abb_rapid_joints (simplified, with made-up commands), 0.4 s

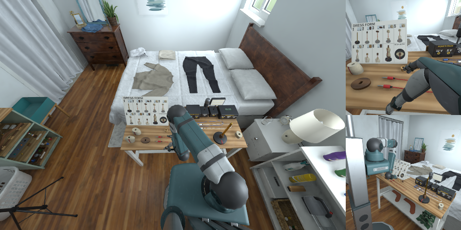R joints -36 83 121 -79 59, 381 279 90, 9 70 -71, 99 -12 0, 96, tips 15 -12 123, 21 104 125, 4 106 125. Torso joints 817. Base. Head 7 55. Camera 12 182 1019, 58 7 -81, 12 -99 0
MoveAbsJ [-36.0,82.7,121.0,-79.2,58.6], v10, fine, tool0;
g_MoveTo 96.0;
Set_thumb [14.9,-11.8,123.1];
Set_index [21.4,104.4,124.7];
Set_middle [3.8,106.5,125.2];
Set_torso [817.4];
Set_base [0.0,0.0,0.0];
Set_head [7.0,54.5];

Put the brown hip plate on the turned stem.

MoveAbsJ [-45.1,82.9,104.7,-63.5,59.1], v300, fine, tool0;
Set_thumb [15.0,-11.5,123.4];
Set_index [21.4,106.3,124.6];
Set_middle [3.9,106.0,125.7];
Set_base [-0.1,0.0,0.0];
